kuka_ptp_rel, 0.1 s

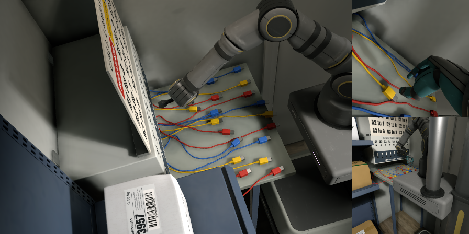R joints 34 44 26 93 -63 71 127, 457 -217 898, -8 -2 -100, -28 -96 4, 14, tips 12 21 105, 13 58 105, 5 36 62. Torso joints 579. Base. Camera 509 484 1883, 2 -55 -84, -96 23 -17

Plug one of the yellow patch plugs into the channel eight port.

PTP_REL {A1 -0.21, A2 0.16, A3 -0.03, A4 -0.20, A5 0.16, A6 -0.12, A7 0.79}
